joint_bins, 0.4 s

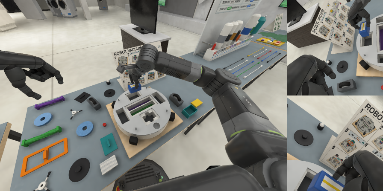R joints 83 30 -71 105 59 -83 53, 505 -50 1006, -5 1 -100, 95 31 -4, 18, tips 16 24 124, 15 70 125, 6 45 62, -10 43 56, -22 42 51. L joints 79 61 -32 121 94 -99 22, 378 241 1157, 0 0 -100, -82 57 1, 40, tips 15 -9 125, 15 -84 125, 6 -44 74, -10 -40 66, -21 -39 60. Torso joints 289. Base. Head -12 46. Camera 93 -17 1377, 65 -14 -75, -20 -98 1

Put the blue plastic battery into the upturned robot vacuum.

128 128 128 127 128 128 127 8 128 128 128 128 128 128 128 128 128 128 128 128 128 128 128 128 128 128 127 127 128 127 107 128 128 128 128 128 128 128 128 128 128 128 128 128 128 128 128 107 109 96 128 128
